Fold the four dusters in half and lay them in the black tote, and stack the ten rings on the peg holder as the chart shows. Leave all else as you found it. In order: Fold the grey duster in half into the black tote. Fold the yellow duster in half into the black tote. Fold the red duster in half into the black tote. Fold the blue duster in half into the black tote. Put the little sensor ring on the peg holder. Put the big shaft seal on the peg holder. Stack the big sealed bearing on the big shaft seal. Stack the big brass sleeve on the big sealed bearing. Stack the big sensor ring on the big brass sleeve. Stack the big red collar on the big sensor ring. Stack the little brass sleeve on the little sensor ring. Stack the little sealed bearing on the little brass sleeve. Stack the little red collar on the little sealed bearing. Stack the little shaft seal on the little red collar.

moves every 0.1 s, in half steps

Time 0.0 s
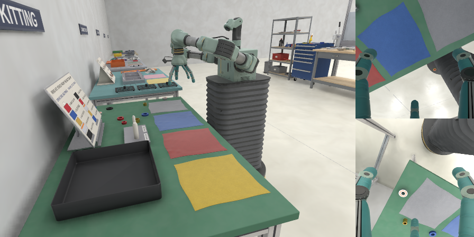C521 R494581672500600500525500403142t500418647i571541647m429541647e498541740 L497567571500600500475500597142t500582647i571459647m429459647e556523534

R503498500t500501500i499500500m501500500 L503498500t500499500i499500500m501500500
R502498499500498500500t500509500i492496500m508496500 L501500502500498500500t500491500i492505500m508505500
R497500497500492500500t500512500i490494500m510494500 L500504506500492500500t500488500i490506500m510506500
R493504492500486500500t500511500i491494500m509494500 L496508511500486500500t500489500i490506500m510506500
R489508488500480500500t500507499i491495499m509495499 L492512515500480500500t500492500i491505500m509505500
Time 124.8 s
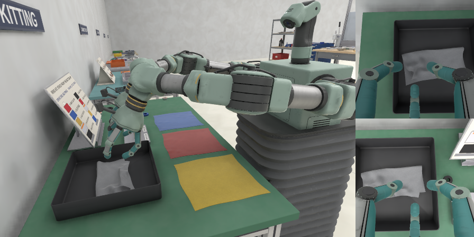C521 R437583434451587489522525594052t500466647i529517647m471517647e506533499 L446583394452587488438476574052t500534647i529483646m470483647e537534368

hold
hold
hold
L503496500
L501496502
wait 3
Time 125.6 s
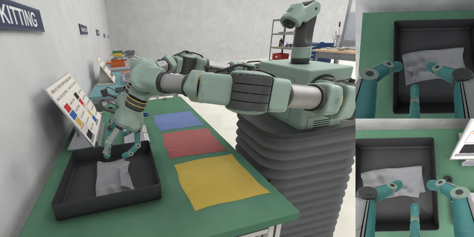C521 R437583434451587489522525594052t500466647i529517647m471517647e506533499 L446583394452587488438476574052t500534647i529483646m470483647e537534368

R503504500502500499500t500508500i494496500m506496500 L504504502502500499500t500493500i495503500m506504500
R504512499502500496500t500513500i489494500m510494500 L506512500502500496500t500488500i490506500m511506500
R504524499502500493500t500513500i489494500m510494500 L506524500502500493500t500488500i490506500m511506500
R504534499502500490500t500511500i489493500m510494500 L506534500502500490500t500488500i490506500m511506500
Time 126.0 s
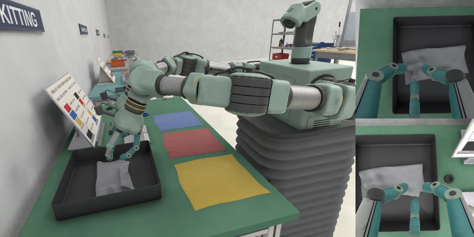C521 R437586434454588489523523595028t500479647i519512647m480512647e506534498 L447586394454588489437477574029t500521647i520488647m480489647e537535368

R507544499502500487500i495497500m504497500 L505544503502500487500t500495500m505503500
R507552499502500485500i495497500m505497500 L507550502504500486500t500496500m505503500
R509554498504500483500t500503499i496498499m503498499 L507556502505500485500t500498499i498501499m503502498
R507556496504500483500t500506497i492495496m508496496 L508556501505500485500t500493497i492504496m509505495
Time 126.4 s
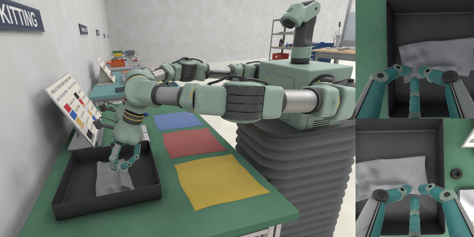C521 R438596433463593491525519595015t500485647i513508647m486508646e506540493 L447596394463592491435481573016t500516646i515491646m487492646e535540371

R507552496504500486500t500500499i499500500m502499500 L507554502504500486500t500498499i498501499m503502499
R507550499502500487500t500498501i502501501 L507548502502500487500t500495498i493504497m507504497
R506546500502500490500 L506544500502500490500t500492496i489506494m511506494
R504542502502500493500 L506540500502500493500t500491496i488507494m512507493
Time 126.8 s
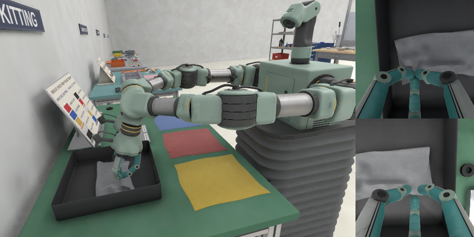C521 R438606433471595493526515595014t500485647i513508647m487508647e506546488 L448606395470595493434485573000t500509643i507496642m495497642e533545374

R504536502 L504536502t500506503i506497504m493496504
R505532503 L504532502
R505526503 L504526502
R505522503 L506522500
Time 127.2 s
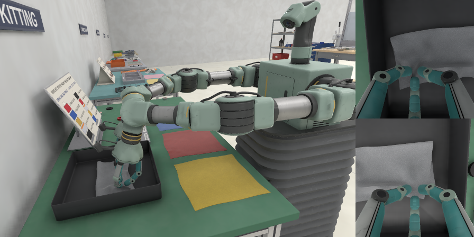C521 R439613433472596493526514595015t500484647i513508647m487508647e506550486 L448613395471596493433485573013t500515646i513493646m488493646e532549375

R504514502 L503514500
R504510502 L504510499
hold
hold
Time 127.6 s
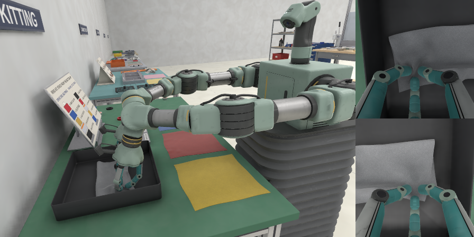C521 R439615432472596493526514595015t500484647i513508647m487508647e506552486 L448615394471596493433485573014t500515646i513493646m487493646e532551375

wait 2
R505498503 L504498502
hold
R505500503 L504500502
R504500502 L504500502
R504500502 L504500502
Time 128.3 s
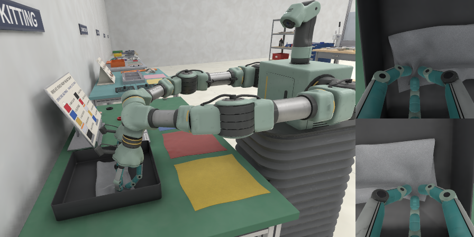C521 R439615433472596493526514595015t500484647i513508647m487508647e506552486 L448615395471596493433485573014t500515646i513493646m487493646e532551375

R504500502 L504500502
hold
R505500503 L503500500
R505500503
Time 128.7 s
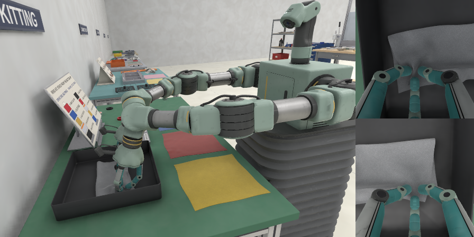C521 R439616432472596493526514595015t500484647i513508647m487508647e506552486 L448616395471596493433485573014t500515646i513493646m487493646e532552375

L504500502
R504500502
R504498502
hold
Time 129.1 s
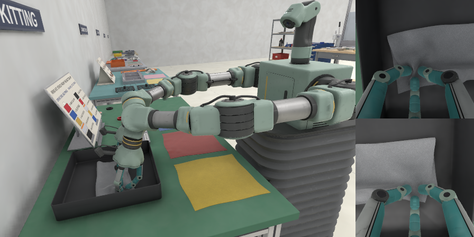C521 R439616433472596493526514595015t500484647i513508647m487508647e506552486 L448616395471596493433485573014t500515646i513493646m487493646e532552375

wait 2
R504498505 L504498499
R502498506 L506500498
R501500507 L507500496
R501500510 L509500495
